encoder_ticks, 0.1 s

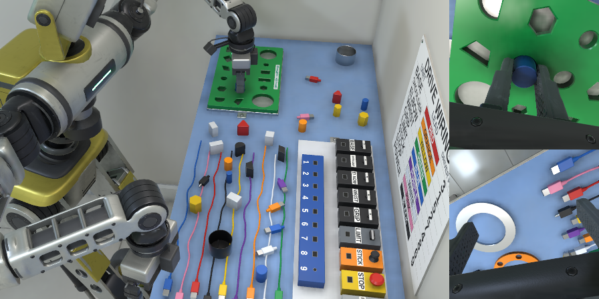R joints 100 72 -90 115 -83 97 -136, 380 -316 982, 0 0 -100, 0 100 0, 110. L joints 43 102 -57 129 88 -75 51, 279 395 885, 0 0 -100, -36 93 0, 25. Torso joints 377. Base. Camera 680 -759 1800, -26 68 -69, 93 36 0
3185,2865,1028,3356,1103,3157,496,110,2541,3204,1401,3514,3054,1200,2632,25,377,0,0,2048

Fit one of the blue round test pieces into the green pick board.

3185,2864,1028,3356,1103,3158,497,110,2541,3205,1401,3514,3055,1200,2633,40,377,0,0,2048
